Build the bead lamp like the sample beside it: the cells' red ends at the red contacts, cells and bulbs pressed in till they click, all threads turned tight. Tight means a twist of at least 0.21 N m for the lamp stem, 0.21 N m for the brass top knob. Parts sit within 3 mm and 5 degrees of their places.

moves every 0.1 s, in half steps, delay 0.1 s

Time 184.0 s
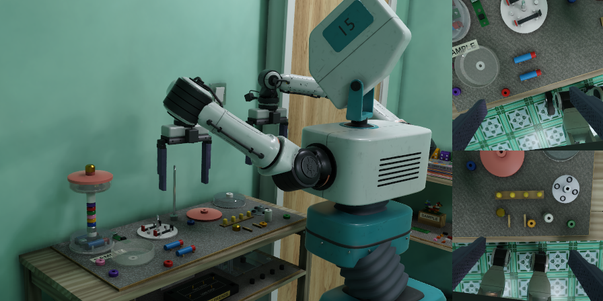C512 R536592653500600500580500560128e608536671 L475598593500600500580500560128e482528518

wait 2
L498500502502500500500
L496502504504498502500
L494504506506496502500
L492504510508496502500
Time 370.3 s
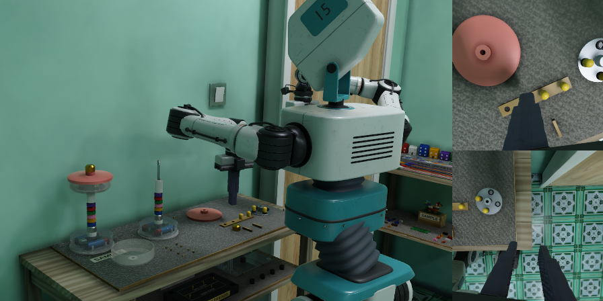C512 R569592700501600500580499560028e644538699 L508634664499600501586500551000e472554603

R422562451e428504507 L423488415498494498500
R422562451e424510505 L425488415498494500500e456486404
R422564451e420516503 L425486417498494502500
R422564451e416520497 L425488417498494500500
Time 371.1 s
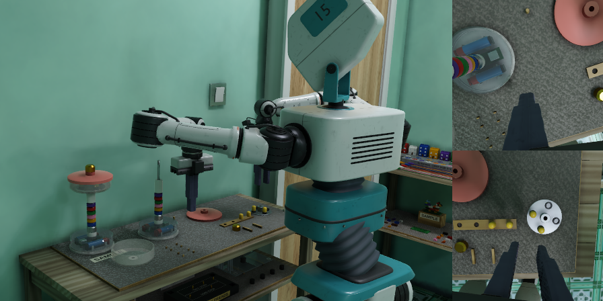C512 R534621678501600500580499560029e607544699 L476629628500600501581499559000e455551559

R430562457e427532473 L485498485
R443558464
R463542477
R482526491
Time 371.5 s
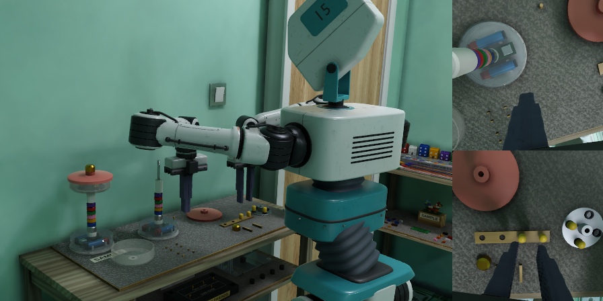C512 R520634668501600500580499560029e590551693 L473628625500600500580500560000e455551553

R494512498
hold
hold
R500510502
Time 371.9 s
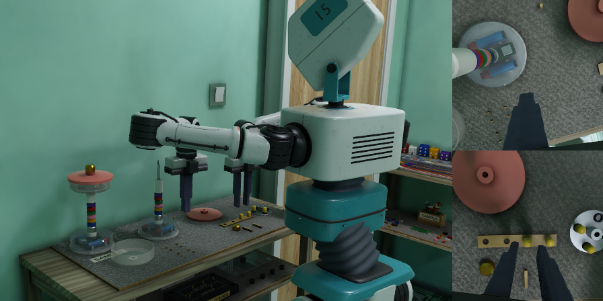C512 R518636668500600500580499560029e587553692 L473628625500600500580500560000e455551553

R500520502
R500534500
R500540500
R500538500
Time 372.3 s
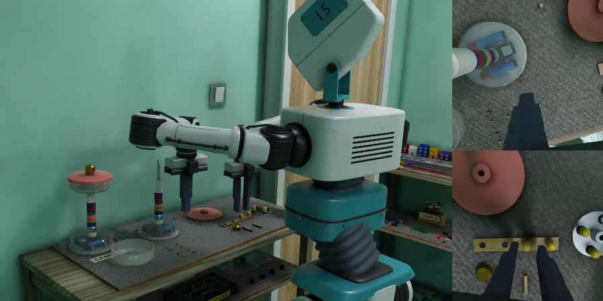C512 R518642668500600500580500560029e587556692 L473628625500600500580500560000e455551553

R500528500
R500514500
hold
hold
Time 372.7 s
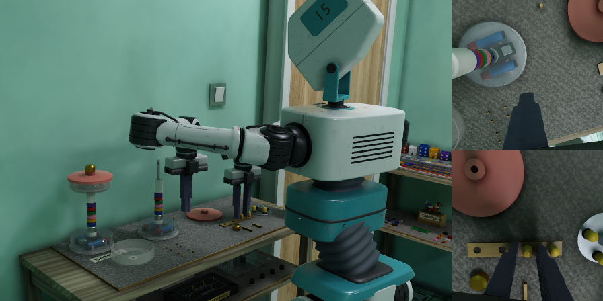C512 R518647668500600500580500560029e587559692 L473628625500600500580500560000e455551553

R500500500500500502471
hold
hold
hold
hold
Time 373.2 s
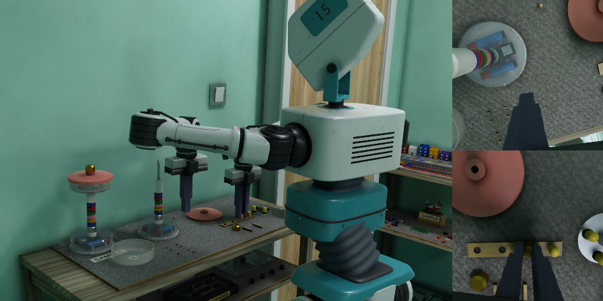C512 R518647668499600500580500560013e587559692 L473628625500600500580500560000e455551553

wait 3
R500490500
R500478502
R506458512500502500500
R513442526498506498500
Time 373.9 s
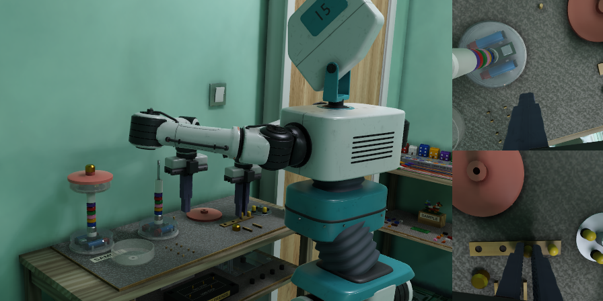C512 R518644668499600500580500560013e587558692 L473628625500600500580500560000e455551553

R522436543498508498500
R528444557500510500500
R535466571500512500500
R539490581500512500500
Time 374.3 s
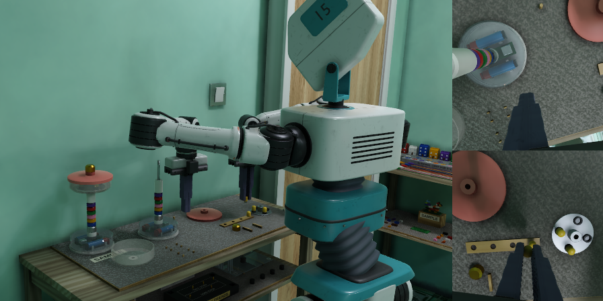C512 R523631677499600500584501555013e595551696 L473628625500600500580500560000e455551553

R537516581500510498500
R535534571500510498500
R526544553502508500500
R515546533502506500500e514518505
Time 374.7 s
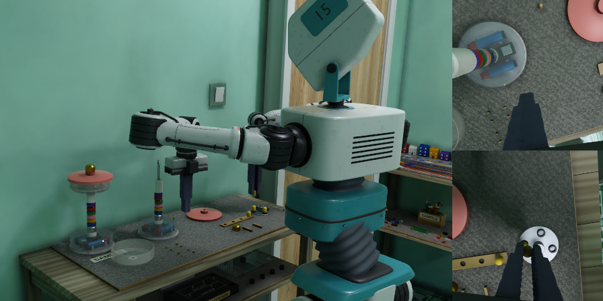C512 R531633694500600499588500547013e605553700 L473628625500600500580500560000e455551553

R507536516e500510500
R502520504
R500508500
hold
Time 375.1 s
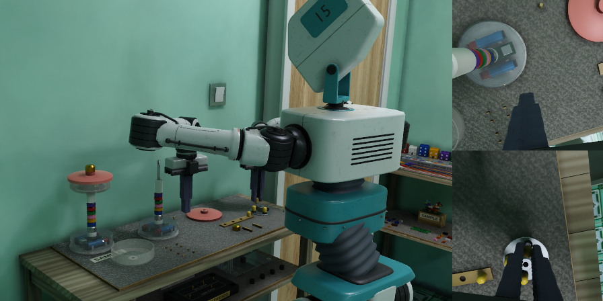C512 R533641699500600500589500545013e606556701 L473628625500600500580500560000e455552553

hold
hold
R500504498
R502506500
R502514500
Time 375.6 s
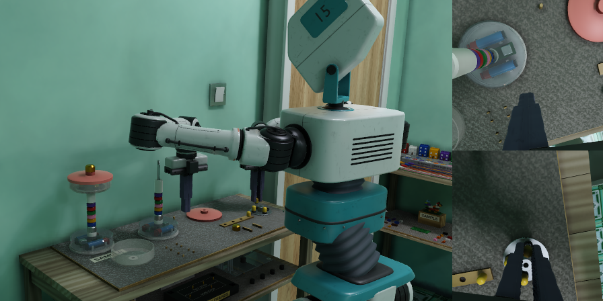C512 R533642699500600500589500545013e606557701 L473628625500600500580500560000e455552553

R502520500500500500510
R500518500500500500509
R500510500
R500504500
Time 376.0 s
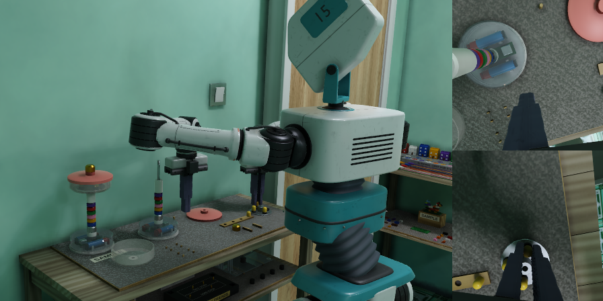C512 R533645699500600500589500545013e606558701 L473628625500600500580500560000e455552553

hold
hold
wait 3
R500490500500502500500
R500476498500506500500
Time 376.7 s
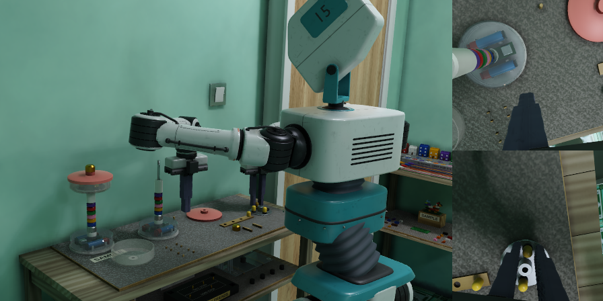C512 R534646699500600500589500545022e606559701 L473628625500600500580500560000e455552553

R496458488500520500500
R491448472500536500500
R480456445500554500500
R473474419500566500507
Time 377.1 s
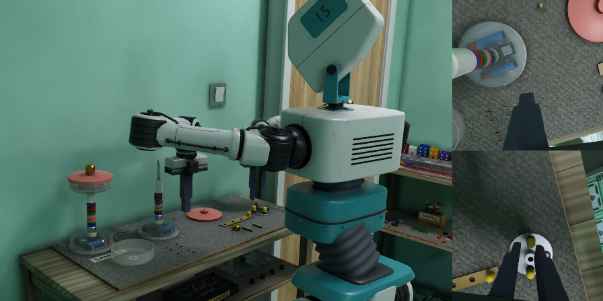C512 R532637696500600500595500531022e606554700 L473628625500600500580500560000e455552553

R471492413500564500500
R473504423498554500500
R482512451498536500500
R493514476500518500500
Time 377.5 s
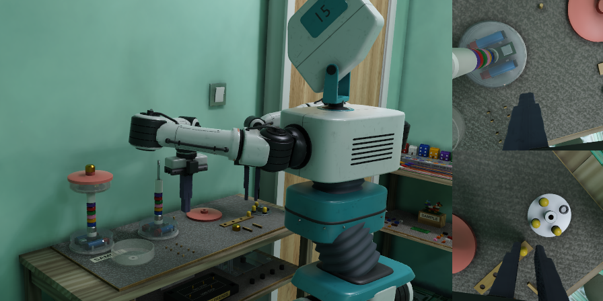C512 R526634678500600500599500485025e598552697 L473628625500600500580500560000e455552553

R498508492
R500502498
hold
hold
hold
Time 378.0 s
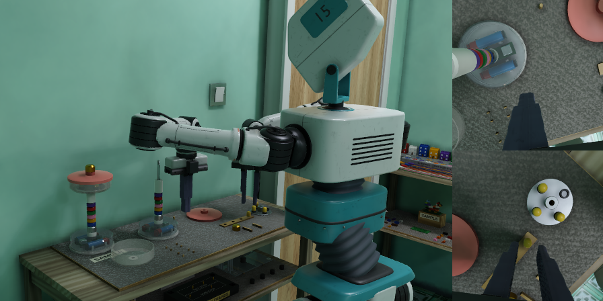C512 R525636675500600500597500477029e595552696 L473628625500600500580500560000e455552553

hold
R500510500500502500500
R500520500
R500532500
R498540500
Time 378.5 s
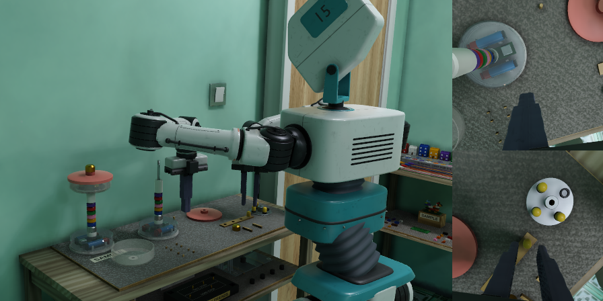C512 R525638675500600500597500477029e595553696 L473628625500600500580500560000e455552553

R500538500
R500528500
R500514500e500500500
R500504500
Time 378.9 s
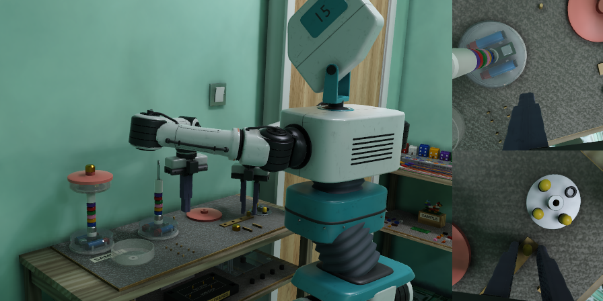C512 R525646675500600500597500477029e594558696 L473628625500600500580500560000e455552553

hold
R500502500498500500471
hold
hold
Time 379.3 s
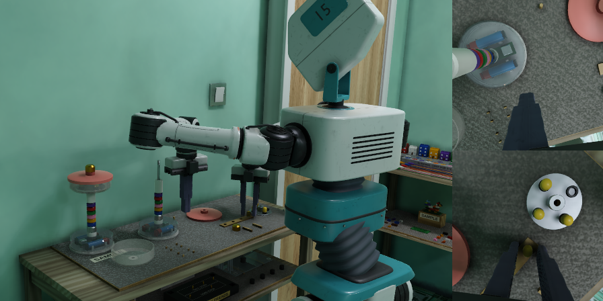C512 R525647675500600500597500477029e594557696 L473628625500600500580500560000e455551553

L500500500
hold
hold
hold
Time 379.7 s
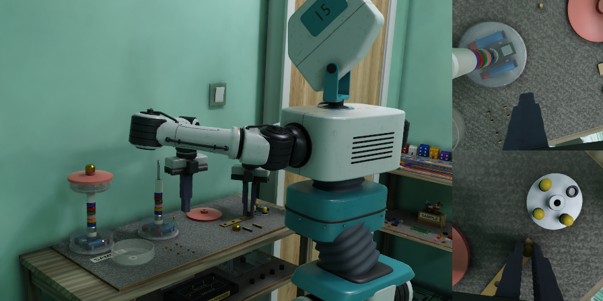C512 R525647675500600500597500477013e594557696 L473628625500600500580500560000e455551553

hold
R500490502
R502480504500504500500
R510464512500518500500
R523454525500536500500
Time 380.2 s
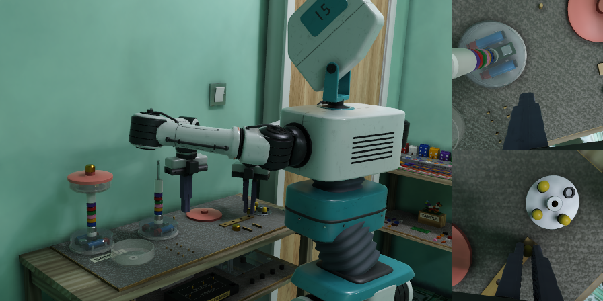C512 R526644676500600500596500474013e595556696 L473628625500600500580500560000e455551553

R538458543500556500500
R550472556500570498500
R557490566500576498500
R557506564500572500500
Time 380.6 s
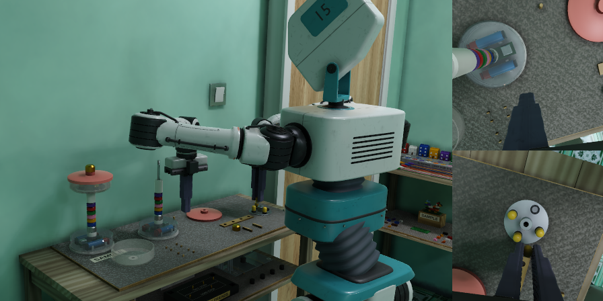C512 R535636686500600500575500434013e605551700 L473628625500600500580500560000e455552553

R544518548500556500500
R527524531500536500500e524502505
R513524516502518498500
R502516506
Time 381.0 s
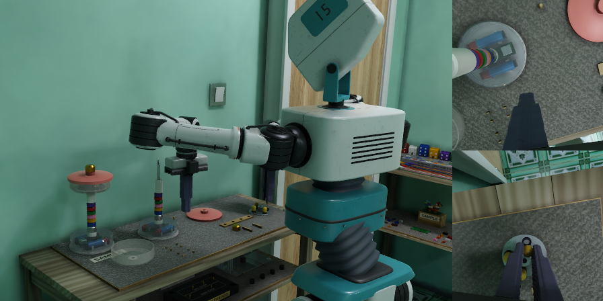C512 R543640696500600500545500411013e615552702 L473628625500600500580500560000e455552553

R500508500500500500500
R500502500
hold
hold
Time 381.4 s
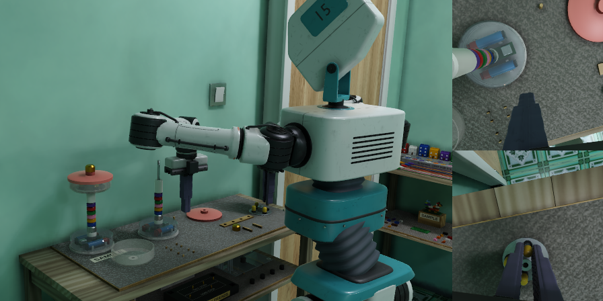C512 R543641696500600500545500410013e615552702 L473628625500600500580500560000e455551553

R498502500
R498508498
R500514498
R500518500500500500510
R500516500500500500509
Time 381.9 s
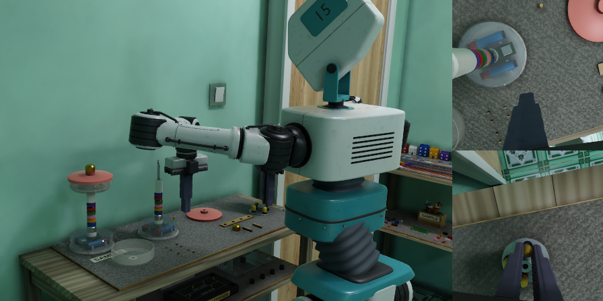C512 R543644696500600500545500411013e615553702 L473628625500600500580500560000e455551553

R500510500
R500504500
R500502500
hold
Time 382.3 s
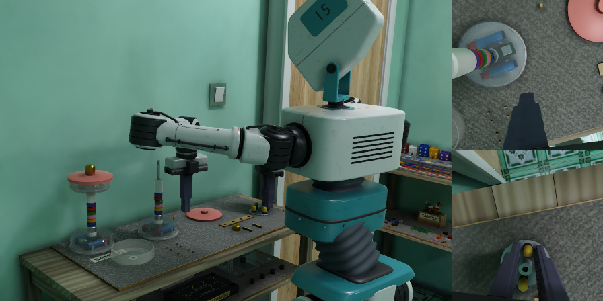C512 R543646696500600500545500411022e614554702 L473628625500600500580500560000e455551553

hold
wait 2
R500490500
R500482500
R500478500
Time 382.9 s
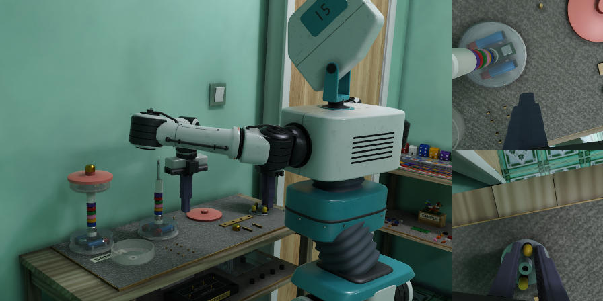C512 R543644696500600500545500411022e614554702 L473628625500600500580500560000e455551553

R500480500
R500488500
hold
hold
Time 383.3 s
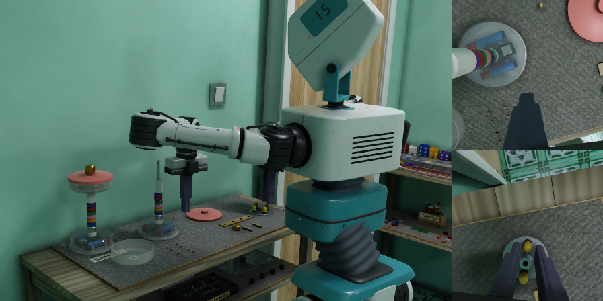C512 R543641696500600500545500411022e615552702 L473628625500600500580500560000e455551553

R500500502500500500478
hold
hold
hold
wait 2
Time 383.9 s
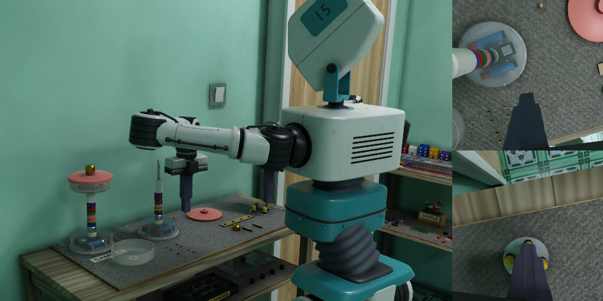C512 R543641696500600500545500411000e615552702 L473628625500600500580500560000e455551553

R502502500
R500506500
R500514500
R500522498
R500526498
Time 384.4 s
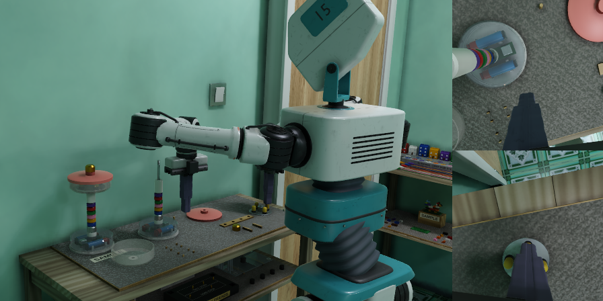C512 R543642696500600500545500411000e615553702 L473628625500600500580500560000e455551553

R502532500
R502536498
R502538498
R502536498
R502530498
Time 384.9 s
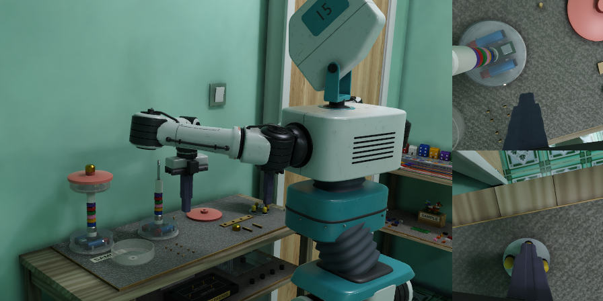C512 R543643696499600501545501410000e615553702 L473628625500600500580500560000e455551553

R502522498
R502514498
R502508498
R502506498
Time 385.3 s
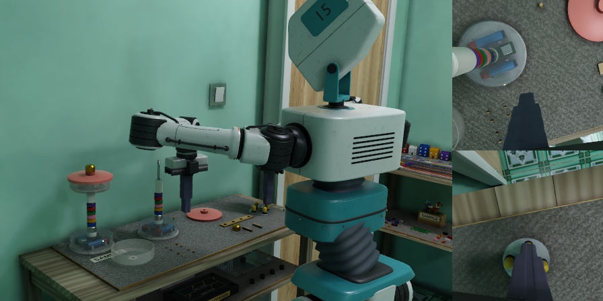C512 R543643696500600500545500411000e615553702 L473628625500600500580500560000e455552553

hold
hold
R500496498
R496486500
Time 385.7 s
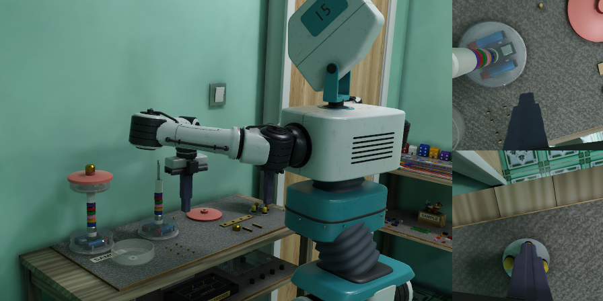C512 R543643696500600500545500411000e615553703 L473628625500600500580500560000e455552553

R478482507
R462490509
R456498512
R460500512
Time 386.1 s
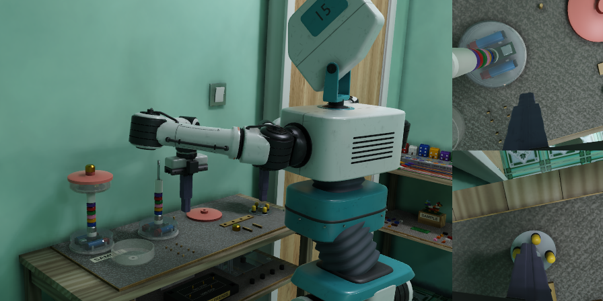C512 R538640697500600500545500411000e611553702 L473628625500600500580500560000e455551553

R476506509
R492516504
R500526500
R500530500
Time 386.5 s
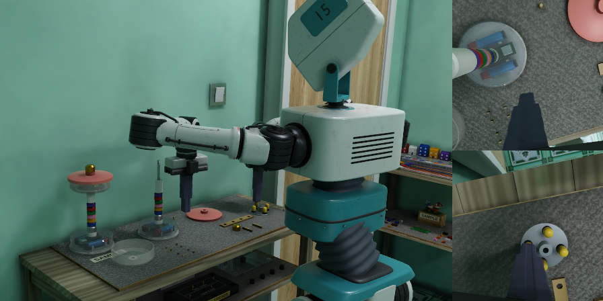C512 R533642699500600500545500411000e606555700 L473628625500600500580500560000e455551553

R502530500
R502536500
hold
hold
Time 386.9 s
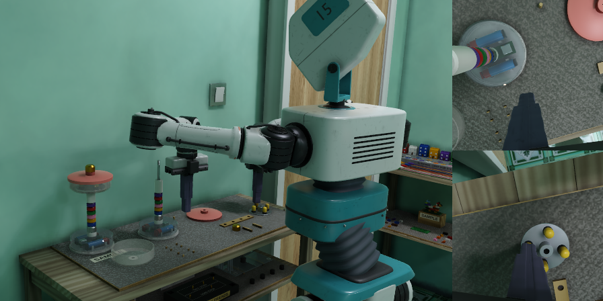C512 R533643699499600501545501410000e606556700 L473628625500600500580500560000e455551553

R502530498
R502522498
R502514500
R502508500
R502506500
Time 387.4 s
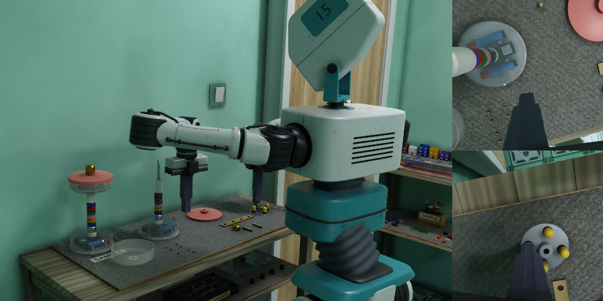C512 R533643699500600500545500411000e606555700 L473628625500600500580500560000e455552553

hold
hold
R502496500 L489502486500498500540
R508486500 L475502469500496500540
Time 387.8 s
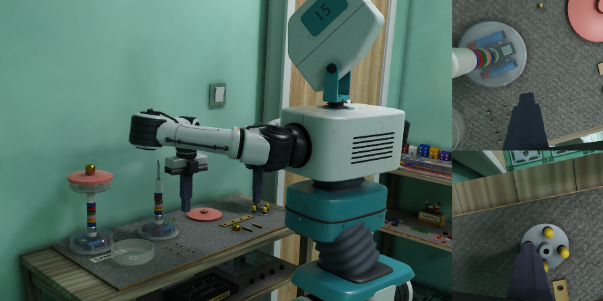C512 R533643699500600500545500411000e606555700 L473628625500600500580500560000e455552553

R524472505e526474505 L458504444500494500540
R549466512e550472510 L443504424500492500540
R575470519e575478513 L432506411500490500540
R595478522 L428506407500488500540
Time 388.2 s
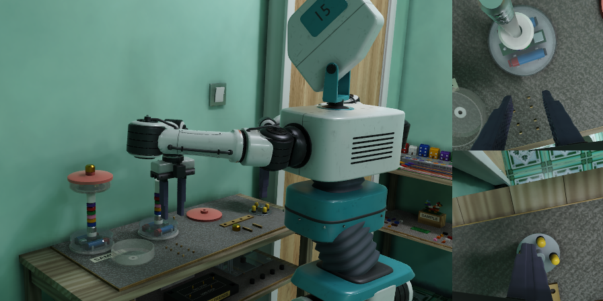C512 R541637701500600500545500411000e612551702 L462629611500600500577499564057e456554539

R603482524 L428506405498488500540
R605482526 L430506407498490502540
R605484526 L437512416498490502522
R603482524 L447516430498492500500
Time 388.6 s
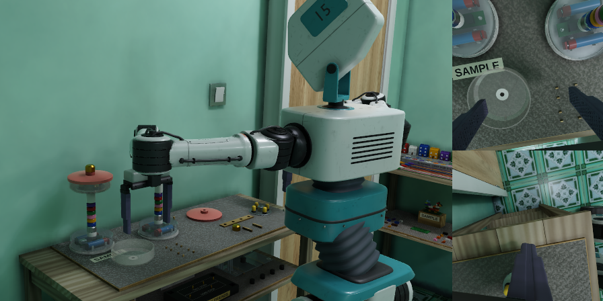C512 R564632706499600500545501411000e635549703 L447630591500600500571500570128e463558519

R601482524 L464516455
R593484522 L481514477500498502500
R571490517
R542494510e535498485
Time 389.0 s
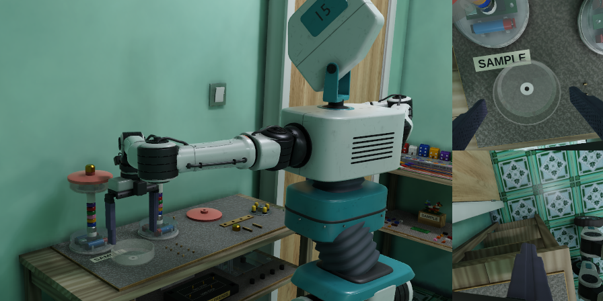C512 R585629711499600500545500411000e657550698 L440633582500600500569500573128e467560512

R518498505 L500502502
hold
R500500500
R500500500
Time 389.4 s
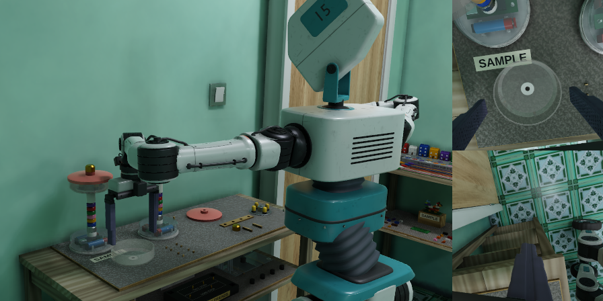C512 R589628712500600500545500411000e662550696 L440634582500600500569500573128e467561512

L500502500
L500508500
L500518500
L498532500500498500500
L498542498
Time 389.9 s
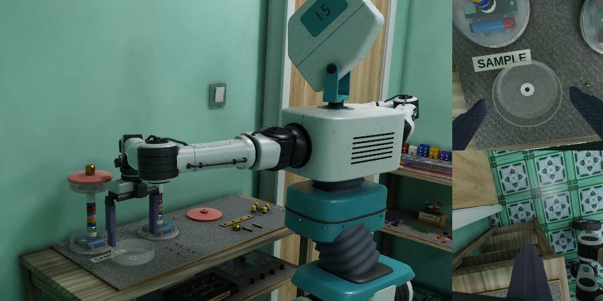C512 R589628712500600500545500411000e662550696 L440636582500600500569500573128e467561512

L500538498
L500528500
L500514502
L502504500
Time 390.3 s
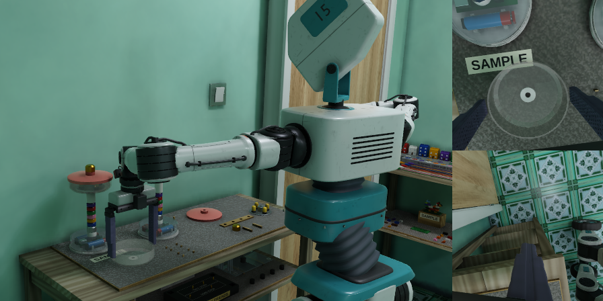C512 R589628712500600500545500411000e662550696 L440644582500600500568500573128e466561513

hold
L500500500500500500497
hold
L500500500500500500497
hold
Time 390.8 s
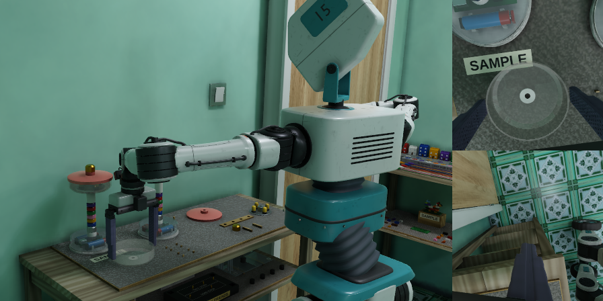C512 R589628712500600500545500411000e662550696 L440644582500600500568500573128e466561513

L500500500500500500497
L500500500500500500497
hold
L500500500500500500497
L500500500500500500497
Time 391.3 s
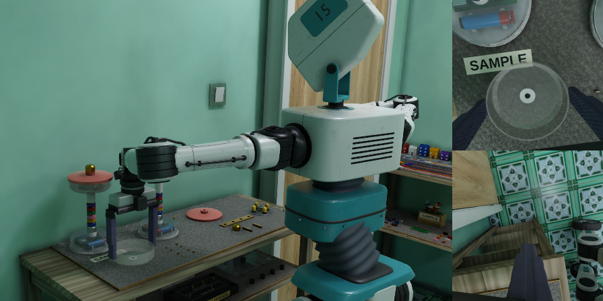C512 R589628712500600500545500411000e662550696 L440644582500600500568500573123e466561513

L500500500500500500497
hold
L500500500500500500497
L500500500500500500497
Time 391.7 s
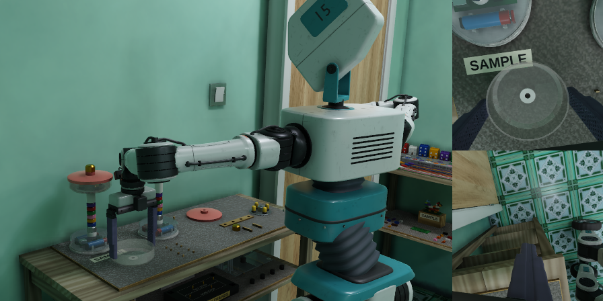C512 R589628712500600500545500411000e662550696 L440644582500600500568500573120e466561513

hold
L500500500500500500497
L500500500500500500497
L500500500500500500497
L500500500500500500497
L500500500500500500497
L500500500500500500497
L500490502500500500497
L502474504500500500497
L507444516500500500497
L511418530500500500497
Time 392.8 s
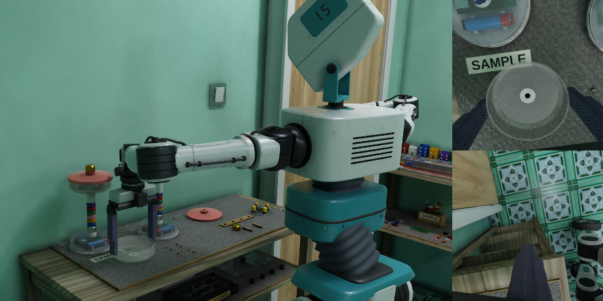C512 R589628712500600500545500411000e662550696 L440640582500600500568500573120e466561513

L514404543500500500497
L518398551500500500497e480476541
L518394553498500500497e478466549
L512394556500500498497
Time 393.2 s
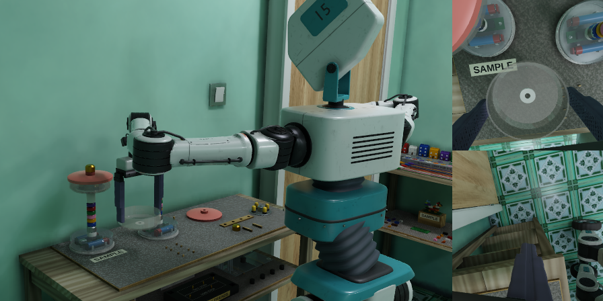C512 R589628712500600500545500411000e662550696 L444618592500600500568500573120e463558518

L502396560500500498497
L492400562500500500497
L477406565500500500497
L463412566500500500497
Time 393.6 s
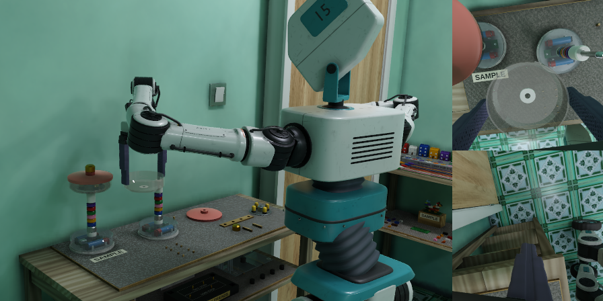C512 R589628712500600500545500411000e662550696 L443595606500600500568500573120e458549533

L456424564500500500497e497452584
L458440556500500502497e503456576
L467464537500500502497e506470550
L481486519500500502497e503488526
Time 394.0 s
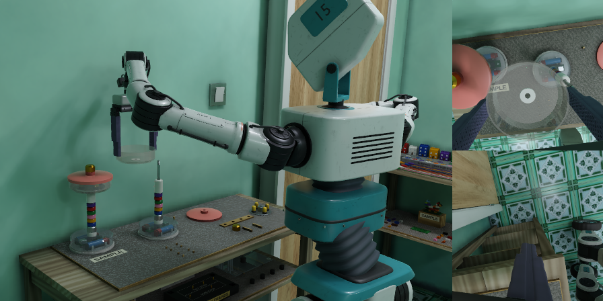C512 R589628712500600500545500411000e662550696 L435580619501600499568500573120e457539551

L490496506502500502497
L496500502502500502497
L500502500500500502497
L500502500500500500497
